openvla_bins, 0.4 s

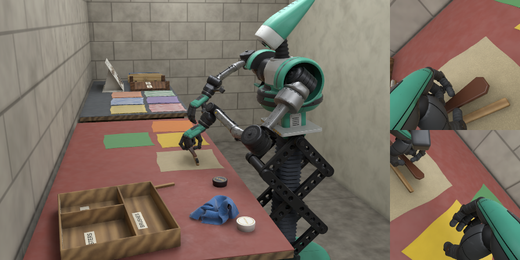R 18 -48 2020, 0 96 28, -87 14 -47, 28, tips 15 25 124, 21 68 125, 4 68 125, -13 69 121, -28 71 109. L -20 99 1813, -1 96 27, 97 -6 23, 12, tips 18 -28 107, 18 -65 108, 6 -45 63, -10 -43 56, -22 -42 51. Base. Camera 641, 0 -96 -28

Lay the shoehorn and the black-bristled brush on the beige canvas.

128 128 128 128 128 128 73 128 128 128 128 128 128 128 128 128 128 128 128 128 128 128 127 142 133 128 131 129 0 128 128 128 128 128 128 128 128 128 128 128 128 128 128 128 128 128 128
